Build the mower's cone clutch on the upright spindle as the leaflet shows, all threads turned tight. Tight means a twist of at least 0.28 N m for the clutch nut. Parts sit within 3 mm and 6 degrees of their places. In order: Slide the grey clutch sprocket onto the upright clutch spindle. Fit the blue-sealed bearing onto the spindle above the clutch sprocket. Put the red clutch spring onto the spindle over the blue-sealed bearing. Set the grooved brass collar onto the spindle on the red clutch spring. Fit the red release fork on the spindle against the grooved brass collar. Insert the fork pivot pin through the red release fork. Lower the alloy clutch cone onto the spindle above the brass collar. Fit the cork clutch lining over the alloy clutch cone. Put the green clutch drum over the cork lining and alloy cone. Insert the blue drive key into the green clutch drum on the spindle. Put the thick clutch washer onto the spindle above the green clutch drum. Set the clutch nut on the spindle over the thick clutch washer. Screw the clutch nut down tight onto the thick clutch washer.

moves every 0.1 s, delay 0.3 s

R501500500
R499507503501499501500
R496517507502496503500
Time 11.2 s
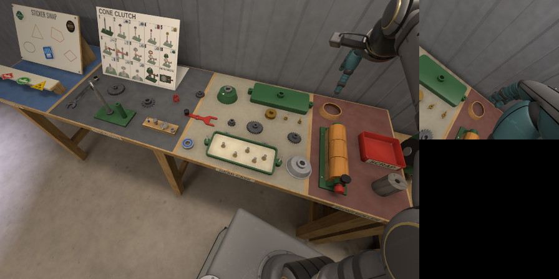C557 R581575345500600500550500587080t513490603i518589604m503590605e551544247

R492532514503493505500
R489546520503490508500
R487556524504488509500
R485561526504487510500
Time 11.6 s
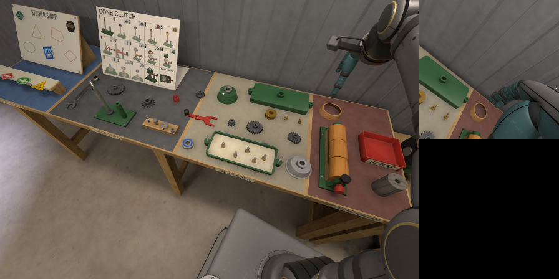C557 R580578346498600501548500588080t513490603i518589604m503590605e551544247

R485563527505487511500
R485563527504487511500
R485563527504487511500
R485563527504486511500
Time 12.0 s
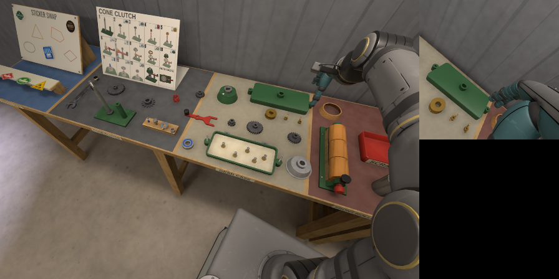C557 R575595354488599504535501594080t513490603i518589604m503590605e550544251

R485564528503486512500
R485564528503486512500
R485561527502487512500
R486558526502488511500
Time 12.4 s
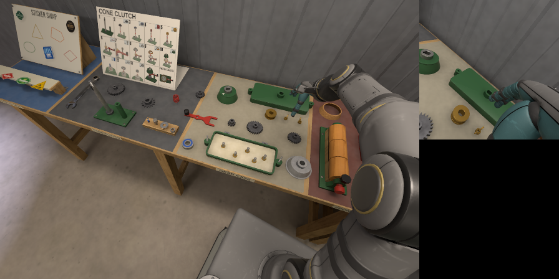C557 R569616363475597505520501598080t513490603i518589604m503590605e552548262

R488549522502490510500
R490538517501492508500
R493524511501494505500
hold
